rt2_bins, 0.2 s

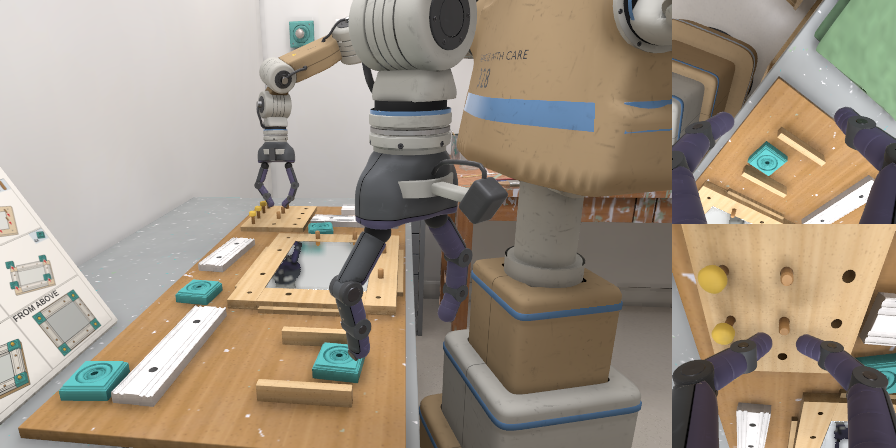R 438 -465 71, 4 14 -99, -96 29 0, 18, tips 0 -18 146, 0 17 147. L 356 348 171, 0 0 -100, 91 41 0, 80, tips 0 48 146, 0 -48 146. Base. Camera 465 691 374, -14 -94 -30, -99 16 -3

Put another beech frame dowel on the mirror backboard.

0 128 129 128 128 128 128 217 128 128 128 128 128 128 128 128 128 128 128 128 93 128 128 128 128 128 128 128 128 128
